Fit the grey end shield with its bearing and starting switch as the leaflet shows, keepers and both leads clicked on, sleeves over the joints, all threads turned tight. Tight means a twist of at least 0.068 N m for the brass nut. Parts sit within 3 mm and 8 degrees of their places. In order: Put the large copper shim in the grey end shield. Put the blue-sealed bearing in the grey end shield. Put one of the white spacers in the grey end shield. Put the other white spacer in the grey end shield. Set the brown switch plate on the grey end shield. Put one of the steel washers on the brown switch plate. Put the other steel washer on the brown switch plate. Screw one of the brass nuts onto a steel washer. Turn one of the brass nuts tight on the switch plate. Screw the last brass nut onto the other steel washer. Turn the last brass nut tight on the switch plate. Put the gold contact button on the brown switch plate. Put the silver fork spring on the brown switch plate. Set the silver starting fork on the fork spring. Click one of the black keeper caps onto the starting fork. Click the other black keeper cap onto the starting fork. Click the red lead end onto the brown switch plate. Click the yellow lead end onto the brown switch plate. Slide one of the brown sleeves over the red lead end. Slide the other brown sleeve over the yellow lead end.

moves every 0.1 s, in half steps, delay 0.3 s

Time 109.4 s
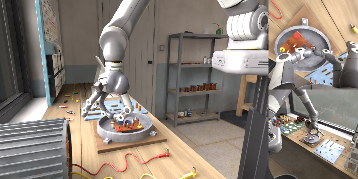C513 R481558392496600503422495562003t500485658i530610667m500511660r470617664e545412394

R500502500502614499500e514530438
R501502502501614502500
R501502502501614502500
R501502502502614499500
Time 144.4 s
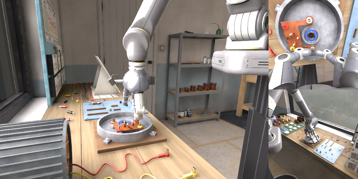C513 R502558399498600505463494593009t500483658i530621660m500515660r470622660e553404392

R500500500499388498500r500505496
R500500500499388498500
R498500501497388499500
R500500500499388498500r500501499
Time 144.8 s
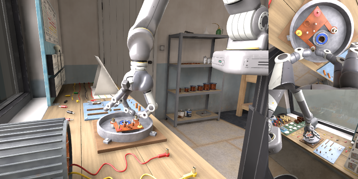C513 R502558399495600502402495519009t500483658i530622660m500515660r470622660e550401404

R501500502499386498500
R500500500499386498500
R500500500500388500500
R501500502500388500500
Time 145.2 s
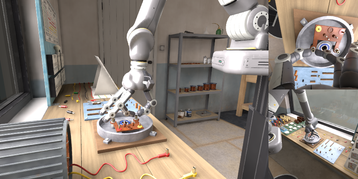C513 R502558399496600498417495444009t500483658i530622660m500515660r470625657e547401418

R500500500499388498500
R498500501499390498500
R501502502499392498500
R500500500499392498500
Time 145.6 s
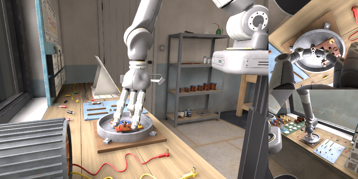C513 R502558399499600496491496400009t500483658i530622660m500515660r470625657e544404431

R500500500500392500500
R500500500498392501500
R502500499499394498500
R500500500500426500500
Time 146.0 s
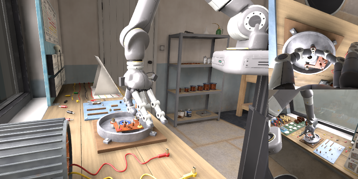C513 R502558399504600497576495436009t500483658i530622660m500515660r470625657e541409441

R500502500500470500500
hold
hold
Rt500501500i500503497m500499500
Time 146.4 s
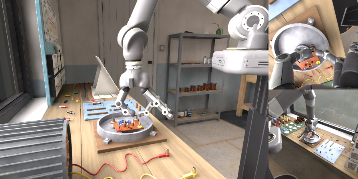C513 R502558399506600499599494486009t500483658i530622660m500515660r470625657e539411445

Rt500505500m500495500
hold
Rm500495500
Rt500499500m500499500
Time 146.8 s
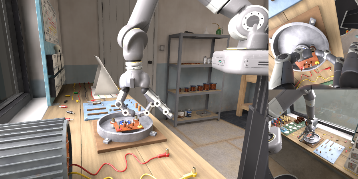C513 R502558399506600499599494485005t500485658i530621660m500513660r470625657e539411445

Rt500501499i500502498m500497498r500497503
R500500500500502500500i500499500r500494505
R500500500500534500500t500503498i500498501m500497498r500494505
R500500500500578500500t500502499i500499501r500495504
R500500500500604500500i500501499r500494504
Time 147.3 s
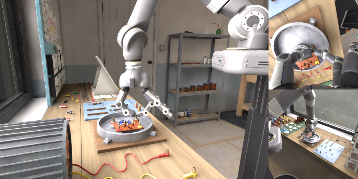C513 R502558399506600499599494485003t500485658i530620661m500511660r470624658e539411445

R500500500500610500500r500494505
R500500500500610500500i500501499r500494504
R500500500500610500500i500498501r500495503
R498500501500610500500i500496503r500498501
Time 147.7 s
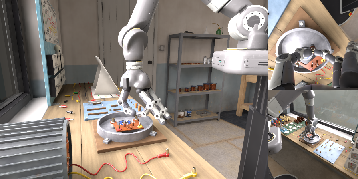C513 R502558399504600496572494430003t500485658i530616664m500512660r470616664e541408440

R498500501502612499500r500499501
R498500501502614499500i500496503
R500500500501614502500i500498501
R501498502501616502500
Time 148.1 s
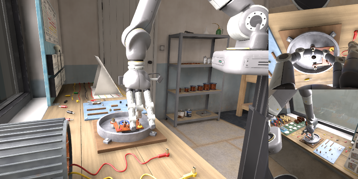C513 R502558398500600494494494400003t500485658i530614665m500512660r470611667e544404430

R501500502500614500500i500499500
R500500500500614500500
R500500500500614500500
R500500500500614500500
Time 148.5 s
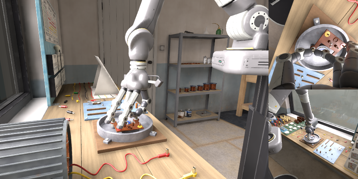C513 R502558399496600497418495443003t500485658i530611667m500512660r470611668e547401417

R500500500502614499500
R500500500502614499500
R500500500501614502500
R500500500501614502500
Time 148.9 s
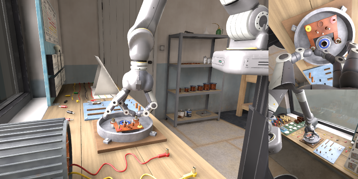C513 R502558399496600502408496539003t500485658i530611667m500511660r470611668e550402404

R500500500502614499500
R500500500502614499500
R500500500501614502500
R498500501501614502500
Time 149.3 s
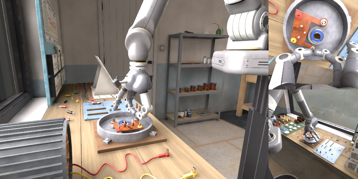C513 R502558399499600505473495596003t500485658i530611667m500511660r470611668e553404391

R500500500502614499500
R501500502502614499500
R500500500501614502500
R500500500501614502500
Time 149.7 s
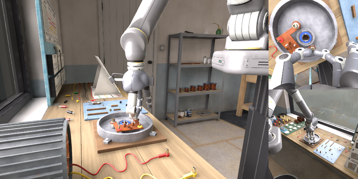C513 R502558399503600504549495587003t500485658i530611667m500511660r470611668e556410379

R500500500500614500500
R500500500500592500500
R500500500500546500500m500497499
Rt500502499
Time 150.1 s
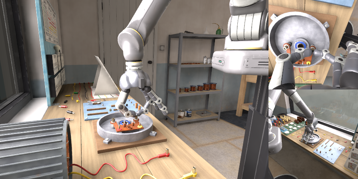C513 R502558399505600500600495505003t500485658i530611667m500511660r470611668e558416369

hold
hold
R500502500500492500500t500501499m500498499
R500502500500480500500t500501500m500499500
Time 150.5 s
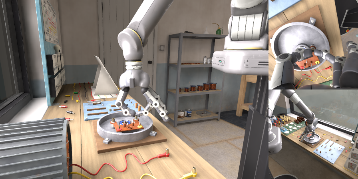C513 R502558399505600499599495484003t500485658i530611667m500512660r470611668e559418367

R500500500500446500500t500498500m500501500
R501500502500412500500t500497500m500503500
R499500503500398500500
R499500503500396500500i500505497r500505497
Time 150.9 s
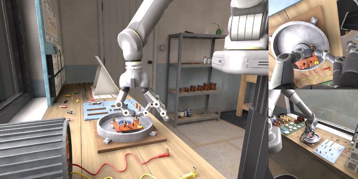C513 R502558399505600500600495497003t500485658i530611667m500512660r470611668e558416369

R500500500500396500500i500509494r500509493
R500500500500396500500i500511492r500510492
R500498500500396500500i500508493r500508493
R500498500500396500500i500505495r500506495
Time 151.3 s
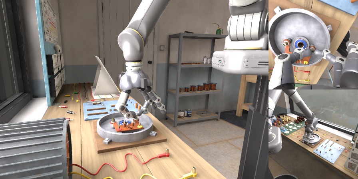C513 R502558399504600504572495569008t500483658i530613666m500514660r470613666e556410378

R500500500500396500500i500503497r500504497
R500500500499404498500
R500500500499442498500i500502499
R500500500500482500500
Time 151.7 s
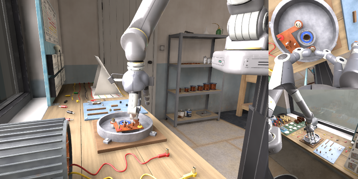C513 R502558399500600506499494600009t500483658i530622658m500514660r470623658e554405387

hold
Rr500501499
Rt500504500m500496500
Rt500505500m500495500
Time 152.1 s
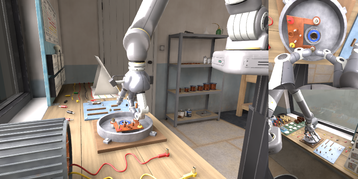C513 R502558399498600505463495593009t500483658i530625656m500514660r470624658e553404391

Rt500505500m500495500
Rt500499500m500495500
R499500503t500504497i500498502m500492495r500499500
Rt500510493i500495505m500484489r500496503
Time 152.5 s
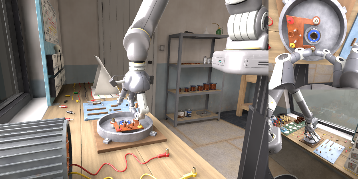C513 R502558399498600505464495593003t500485658i530625657m500511661r470623658e553404391

Rt500515490i500491508m500479484r500493506
Ri500491507r500493505
R500500500500506500500t500516490i500492506m500477484r500495504
R501500502500542500500i500492506r500495503
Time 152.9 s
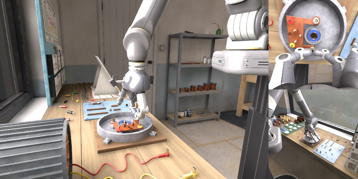C513 R502558399498600505464495593003t500484658i530622660m500510661r470617663e553404391

R501500502500580500500i500492505r500493504
R501500502500596500500i500492505r500495503
R500500500500600500500r500493504
R500500500501600502500i500494504r500493504
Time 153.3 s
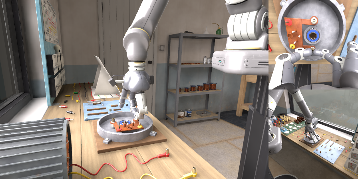C513 R502558399500600505485495599002t500485658i530612667m500510661r470610669e554406387

R500500500503598501500i500494503
R500500500502598499500r500495502
R500500500500598500500
R500500500500598500500i500497501r500497501
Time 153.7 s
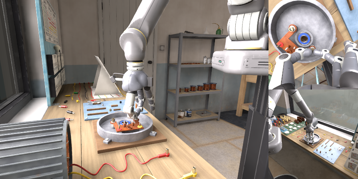C513 R502558399503600504559495581002t500485659i530604672m500510661r470602673e557411377

R500500500500592500500i500496502r500496502
R500500500500558500500
hold
hold
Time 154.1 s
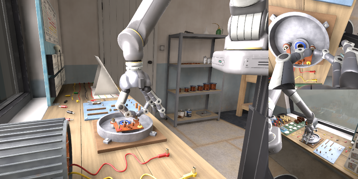C513 R502558399505600501598494519003t500485659i530598675m500511661r470598675e558416369

hold
Rt500508495m500487492
Rt500500501m500499500
Rt500498500m500501500
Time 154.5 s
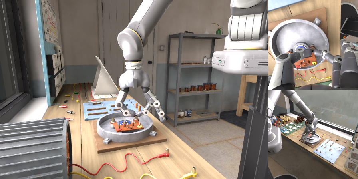C513 R502558399505600500600495502003t500485659i530596676m500511662r470595677e559417368

R500502500t500497500m500503500
Rt500495500m500505500
Rt500496500i500508496m500506500r500509496
Rt500499499i500517490m500503499r500517491
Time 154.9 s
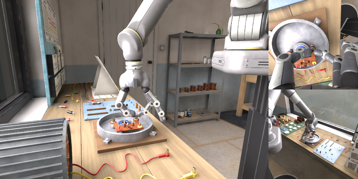C513 R502558399505600500600495503004t500484659i530596676m500512662r470595677e559417368

Ri500521487r500517490
R498494504i500519487r500515490
R494482509500498500500i500513490r500513490
R483482526500480500500i500508493r500512491
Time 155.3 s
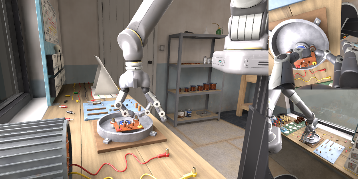C513 R502558399505600500600495502013t500481659i530606671m500517661r470606671e558417368

R467496548501452502500r500508493
R456508563499430503500
R454510564498418501500r500502498
R461508560498414501500i500501499
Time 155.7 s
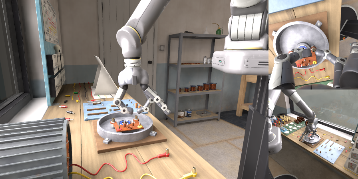C513 R498556405505600501598495520012t500481658i530623658m500516661r470623659e555415373

R463508556498412501500
R463508553498412504500
R463508553497412502500
R463508553497412502500
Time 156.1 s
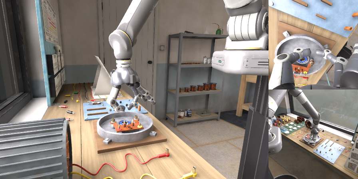C513 R490558417503600503571496570012t500481658i530624657m500516661r470624657e545414389

R465510555498414501500
R460508558498414501500
R457510562497416499500
R461510560497430499500
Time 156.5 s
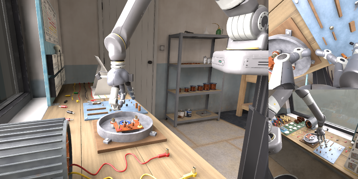C513 R482560429501600502509498600012t500481658i530625657m500516661r470624657e538414406

R469508547497452499500
R478504532498474501500
R488502518500490500500
R496500508500498500500
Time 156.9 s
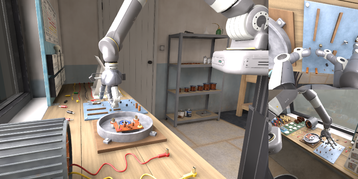C513 R473562442501600500453500588012t500481658i530625657m500516661r470624657e532418421

R498500504
R500500500
hold
hold
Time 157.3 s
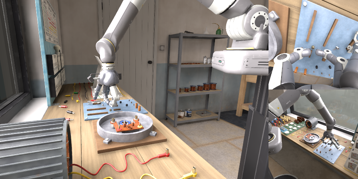C513 R470563445501600500446501584012t500481658i530625657m500516661r470624657e532420424

hold
R500512500
R503524501
R503526501
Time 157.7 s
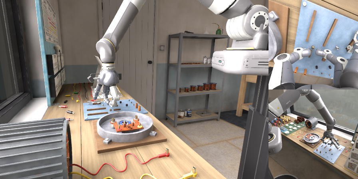C513 R470563445501600500446500584012t500481658i530625657m500516661r470624657e532420423

R500520500
R500510500
hold
hold
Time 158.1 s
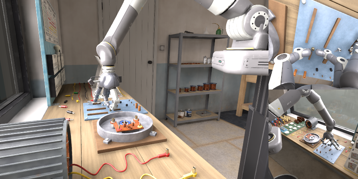C513 R471567445501600500446500584012t500481658i530625657m500516661r470624657e530423424

hold
Rt500505500m500494499
hold
Rt500505500
Rt500504500m500495500
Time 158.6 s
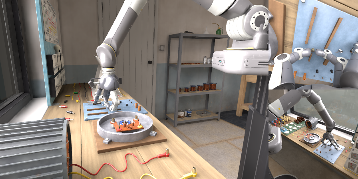C513 R471568445501600500446500584012t500481658i530625657m500516661r470624657e530423424

Rt500500499i500499501m500498499
Rt500502498i500496504m500495497r500494505
Ri500493506m500495496r500493506
Rt500504498i500492506m500494497r500492506
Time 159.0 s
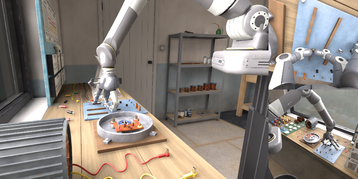C513 R471568445501600500446500584004t500485659i530624657m500512661r470624657e530423424

R500498500i500492506r500492506
R500496500i500492506r500492506
R501486497i500492505r500492505
R503470493i500492505r500492505
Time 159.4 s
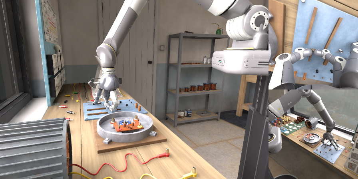C513 R471568445501600500446500584004t500484658i530617663m500512660r470617663e530423424

R512464471501502502500i500492505r500492505
R528468433500506500500i500494504r500493504
R538474405500510500500i500494504r500494504
R542476390500512500500
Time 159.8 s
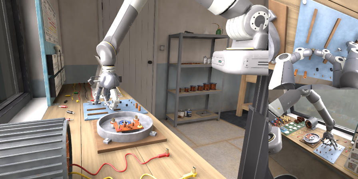C513 R471564444500600500446500584004t500485659i530608669m500512660r470608669e532418422

R545478388501512497500
R545478388501514497500
R545480388499516498500
R547478387500514500500
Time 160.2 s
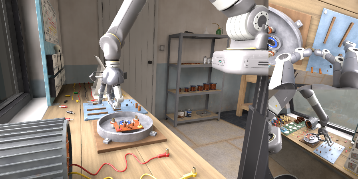C513 R480558422500600500453500588004t500485659i530602673m500512660r470601673e541410407

R546480390500512500500
R541484393499512498500
R535494412499510498500
R524508438
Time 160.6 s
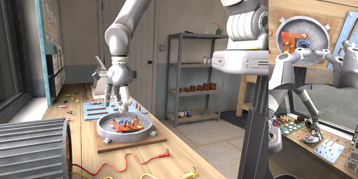C513 R490553397500600500463500593004t500485659i530601673m500512660r470601674e552405393

R514516467499502498500
R506516487
R501510497
hold
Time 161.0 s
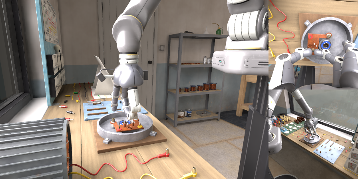C513 R497553380500600500469500595004t500485659i530601673m500512660r470601674e556406384

hold
hold
hold
hold
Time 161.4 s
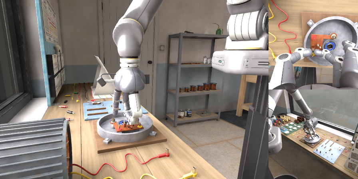C513 R497555379501600500469501595004t500485659i530601673m500512660r470601674e555406384

R498508501496500501500
R497518502493500500500
R497520502
R497514499
R502508499
hold
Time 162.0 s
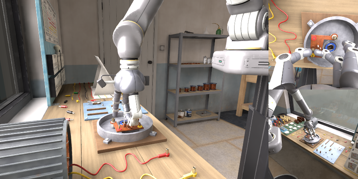C513 R496557380501600497469503595004t500485659i530601673m500512660r470601674e552408386

hold
hold
Rt500503498i500499500m500496498
Rt500501499m500498499
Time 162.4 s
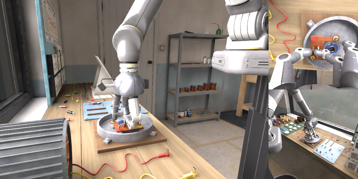C513 R496559379501600496469504595004t500484659i530601673m500512660r470601674e552408386

Rt500499500i500501500m500501500
Rt500498500i500501500m500502500
Rt500497500m500503500
Rt500498500i500507496m500503500r500508495
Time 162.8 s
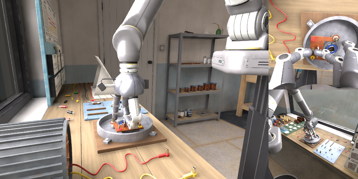C513 R496559379501600496469504595004t500484658i530600674m500512661r470601674e552408386

Ri500515491r500516490
Ri500515490r500516489
R498496501t500501500i500512491r500515489
R499482503i500509492r500510492
